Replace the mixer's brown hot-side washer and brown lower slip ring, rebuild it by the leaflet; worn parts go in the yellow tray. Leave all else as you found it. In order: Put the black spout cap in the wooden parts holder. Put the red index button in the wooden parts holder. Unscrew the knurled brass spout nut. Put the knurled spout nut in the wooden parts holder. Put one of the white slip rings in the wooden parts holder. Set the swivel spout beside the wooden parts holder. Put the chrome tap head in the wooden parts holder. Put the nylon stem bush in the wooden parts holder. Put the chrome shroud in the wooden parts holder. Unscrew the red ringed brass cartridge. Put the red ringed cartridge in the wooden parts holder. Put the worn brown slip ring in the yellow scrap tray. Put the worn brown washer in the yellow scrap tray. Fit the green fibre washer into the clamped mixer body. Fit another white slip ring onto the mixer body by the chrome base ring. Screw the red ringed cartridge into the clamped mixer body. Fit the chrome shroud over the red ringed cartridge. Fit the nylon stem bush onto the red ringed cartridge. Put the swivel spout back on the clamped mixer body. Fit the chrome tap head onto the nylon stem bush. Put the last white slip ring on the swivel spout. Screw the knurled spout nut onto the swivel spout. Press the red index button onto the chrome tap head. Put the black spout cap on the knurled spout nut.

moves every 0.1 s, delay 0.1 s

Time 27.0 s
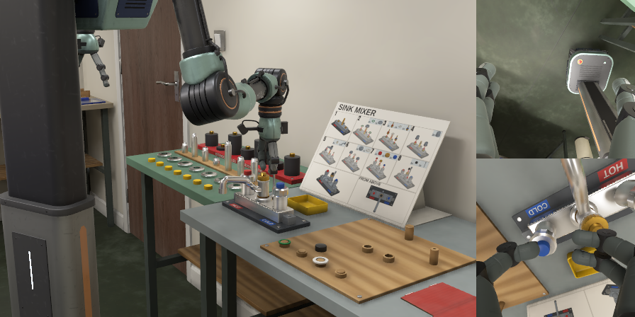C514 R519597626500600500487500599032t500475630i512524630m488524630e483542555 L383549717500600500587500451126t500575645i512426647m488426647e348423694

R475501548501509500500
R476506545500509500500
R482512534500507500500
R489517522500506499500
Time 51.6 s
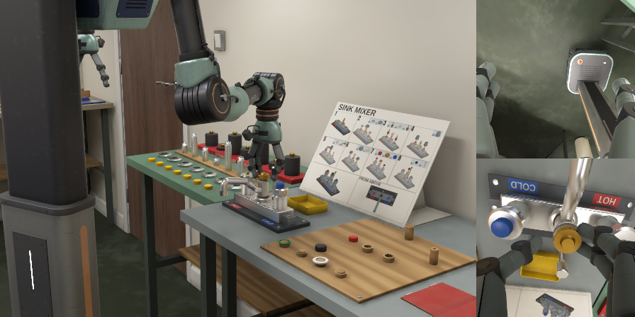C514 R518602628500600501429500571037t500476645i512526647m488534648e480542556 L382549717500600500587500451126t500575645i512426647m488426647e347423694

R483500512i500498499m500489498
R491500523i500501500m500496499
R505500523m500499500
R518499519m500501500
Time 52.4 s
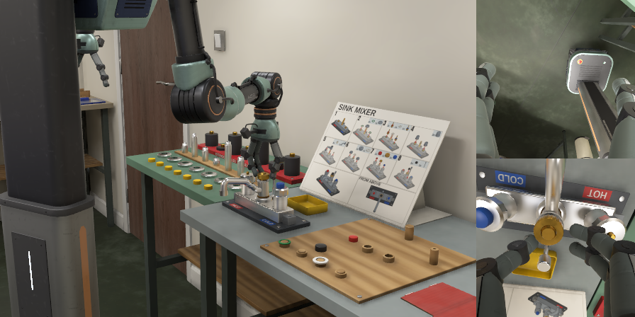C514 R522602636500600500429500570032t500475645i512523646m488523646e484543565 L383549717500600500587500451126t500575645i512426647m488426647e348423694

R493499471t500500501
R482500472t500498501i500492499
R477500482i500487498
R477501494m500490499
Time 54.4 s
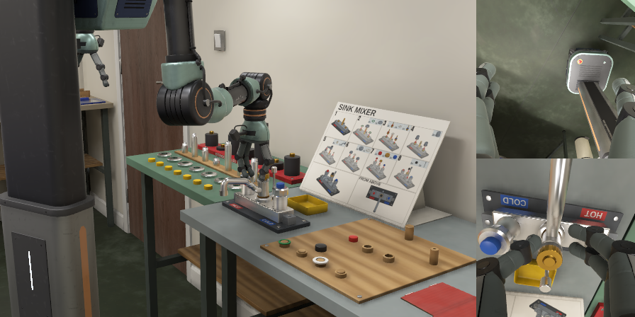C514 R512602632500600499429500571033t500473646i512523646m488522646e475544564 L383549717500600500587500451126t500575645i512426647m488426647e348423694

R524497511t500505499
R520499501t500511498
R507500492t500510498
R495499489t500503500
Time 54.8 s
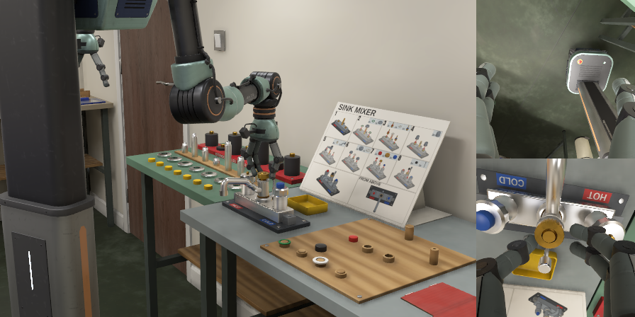C514 R521602635500600500429500570032t500475645i512524646m488524647e482543565 L383549717500600500587500451126t500575645i512426647m488426647e348423694

R493498491t500499500
hold
R499499498t500499500
R501500499
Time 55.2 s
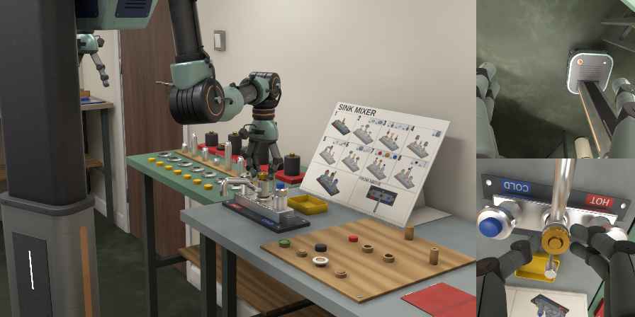C514 R518601632500600500429500570032t500475645i512524646m488524647e480543562 L382549717500600500587500451126t500575645i512426647m488426647e347423694

hold
hold
hold
R500499499
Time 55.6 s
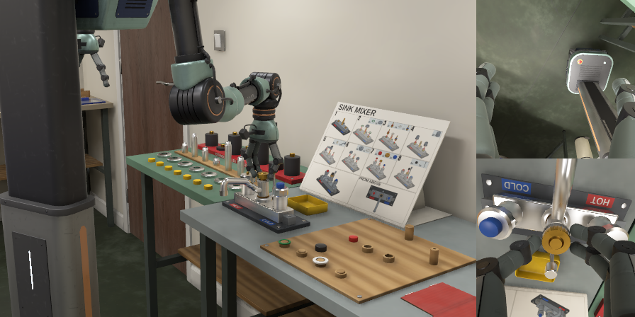C514 R519602633500600500429500570032t500475645i512524646m488524647e480543562 L383549717500600500587500451126t500575645i512426647m488426647e347423694

hold
hold
hold
R500500499500499500500t500504500i500496500m500495500
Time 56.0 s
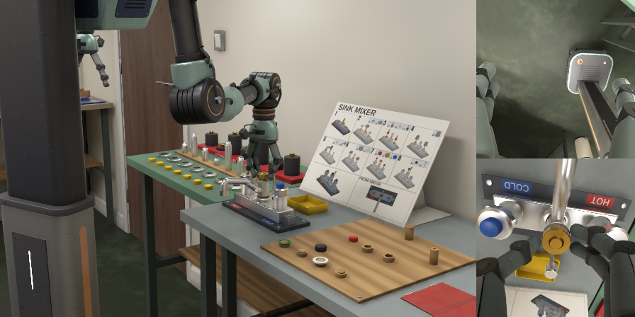C514 R519601633500600500429500570032t500475645i512524646m488524647e481543562 L383549717500600500587500451126t500575645i512426647m488426647e347423694

R500500499500498500500m500494500
R500499499500497500500t500504500i500495500
R500499499500494500500t500499500i500499500m500494500
R500499499500478500500t500502499m500498499
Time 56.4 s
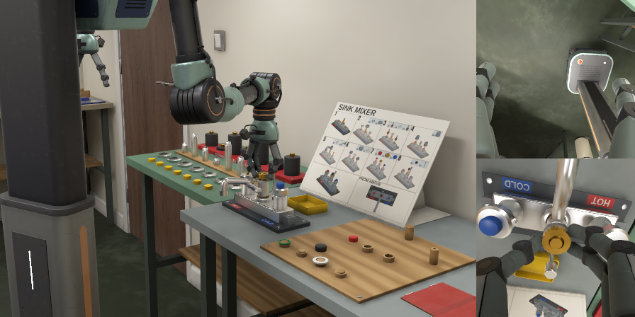C514 R519602633500600500426500568026t500477646i512521647m488519647e481543563 L383549717500600500587500451126t500575645i512426647m488426647e347423694

R500498499500461500500t500507498i500495499m500495498
R501498499500453500500t500513496i500492497m500492497
R501498499500455500500t500513496i500491497m500491497
R501499499500470500500i500490497m500490497
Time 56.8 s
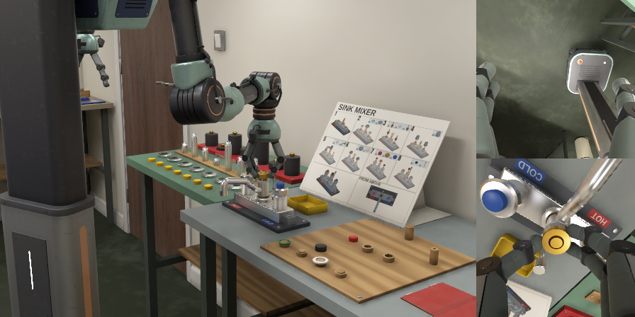C514 R519601633500600500402500519023t500479645i512520646m488518647e481543563 L383549717500600500587500451126t500575645i512426647m488426647e347423694

R500499499500488500500
hold
Rm500490496
hold
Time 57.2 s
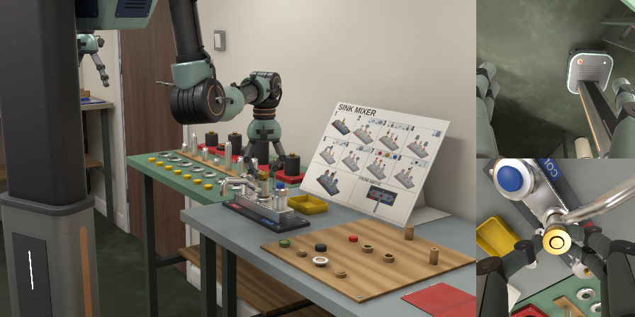C514 R519601633500600500400500501023t500479645i512520646m488518647e481543563 L383549717500600500587500451126t500575645i512426647m488426647e347423694

hold
R500499498
hold
hold
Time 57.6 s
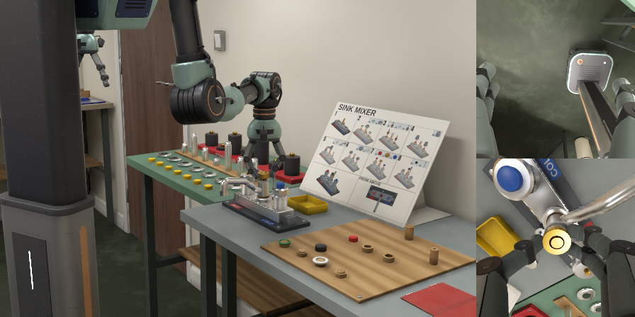C514 R519601633500600500400500501023t500479645i512520646m488518646e481543563 L383549717500600500587500451126t500575645i512426647m488426647e347423694

R499494499
R499489499
R500484498
R501481497500501500500
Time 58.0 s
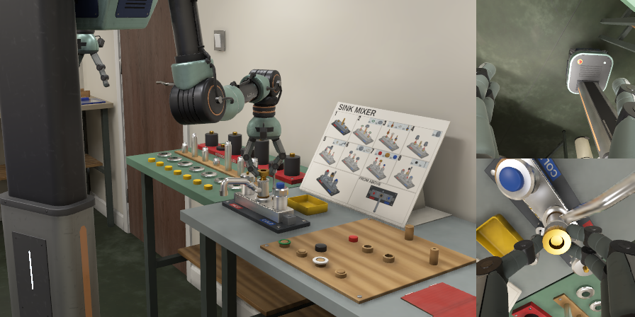C514 R519598633500600500400500501023t500479645i512520646m488518646e481543562 L383549717500600500587500451126t500575645i512426647m488426647e347423694

R506481490500505500500
R512485482500509500500
R520491470500512500500
R526497461501515501500
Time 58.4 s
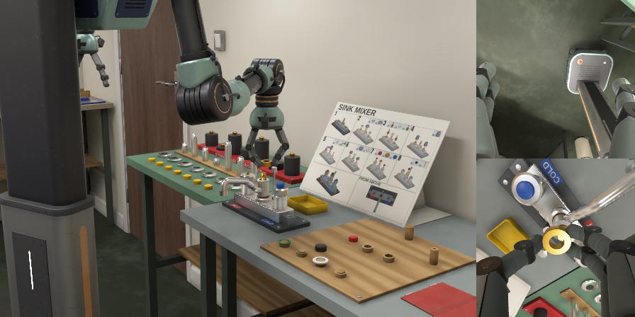C514 R522591628501600500401501510023t500479645i512520646m488518646e490540554 L383549717500600500587500451126t500575645i512426647m488426647e347423694

R529504457501517501500
R529511457500518500500
R528517457500518500500
R526520460500517500500
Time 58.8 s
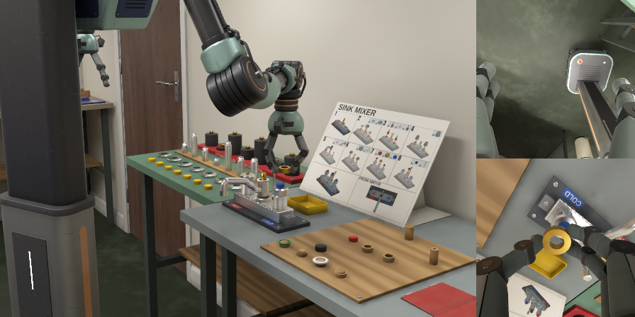C514 R535595610500600500406500535023t500479645i512520646m488518646e507527534 L383549717500600500587500451126t500575645i512426647m488426647e347423694

R526522461500517500500
R526524461500518500500
R526525461500518500500
R525526462500518499500
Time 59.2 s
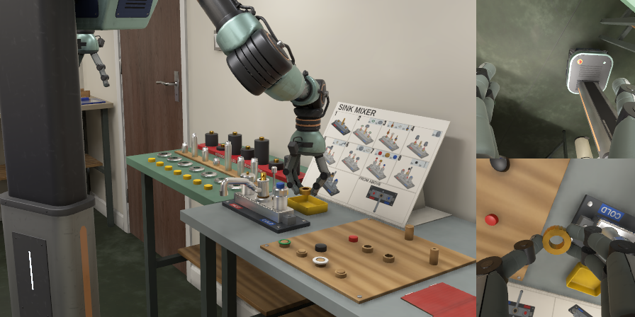C514 R546605594500600500418500558023t500479645i512520646m488518646e514517526 L383549717500600500587500451126t500575645i512426647m488426647e347423694

R525527462500517499500
R523529464500517500500
R519527471500515500500
R514526478500513499500
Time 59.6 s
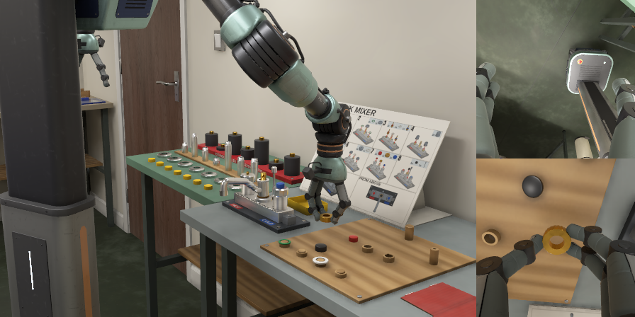C514 R557617578499600500436500577023t500479645i512520646m488518646e514517527 L383549717500600500587500451126t500575645i512426647m488426647e347423694

R508521487500509499500
R503515494500505500500
R500507498
hold
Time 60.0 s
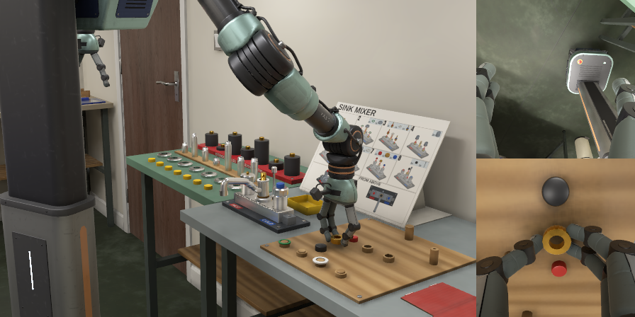C514 R560626574499600500445499584023t500479645i512520646m488518646e512521530 L383549717500600500587500451126t500575645i512426647m488426647e348423694

R499499499500500499500
hold
hold
hold
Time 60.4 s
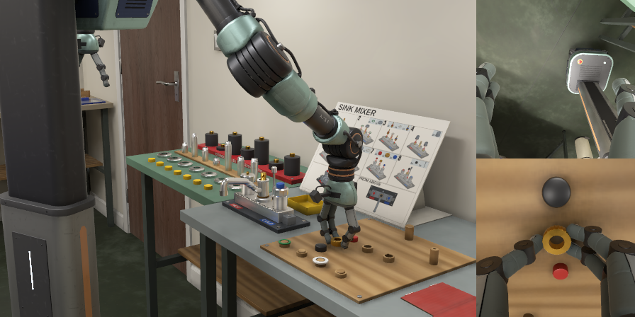C514 R560626573500600500445500584022t500479645i512520646m488518646e512521530 L383549717500600500587500451126t500575645i512426647m488426647e348423694

hold
R499499500
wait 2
R499500500t500506498i500495498m500495499
Rt500501500i500499500m500499500
Rt500499500i500502500m500502500
R499499499t500498500i500503500m500503500
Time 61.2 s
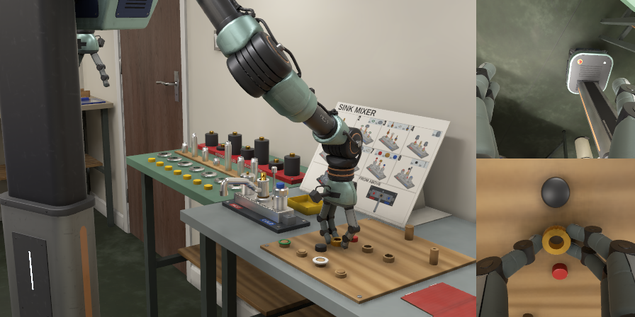C514 R560626574500600500445500584024t500478645i512520646m488519646e512521530 L383549717500600500587500451126t500575645i512426647m488426647e348423694

R499495499t500497500i500504500m500504500
R499492499
Rm500503500
R499497499t500499500m500503500
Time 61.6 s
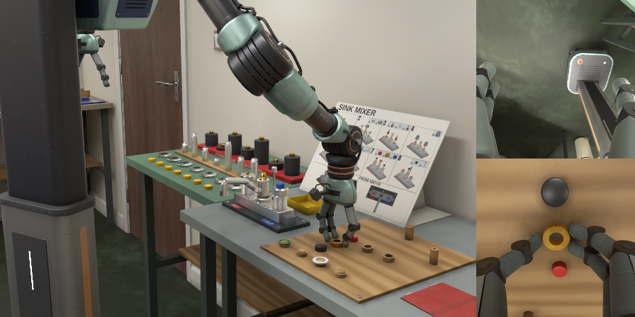C514 R560624574500600500445500584031t500475645i512524647m488522647e513519529 L383549717500600500587500451126t500575645i512426647m488426647e348423694

hold
Rt500499500
Ri500501500
Rt500492502i500508502m500507502
Rt500477505i500523504m500523504
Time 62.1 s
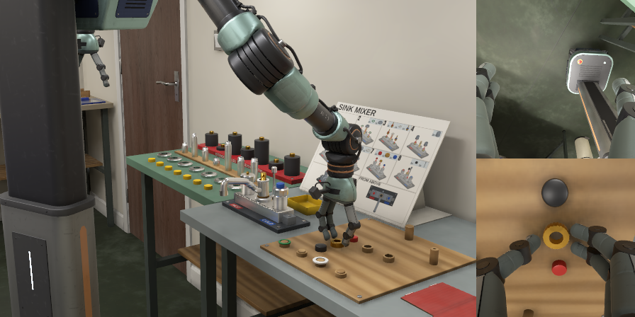C514 R560624574500600500445500584034t500474646i512525647m488525647e513519529 L383549717500600500587500451126t500575645i512426647m488426647e348423694

Rt500465503i500538502m500538502
Rt500463498i500539498m500539498
Rt500475496i500528496m500528496
Rt500484496
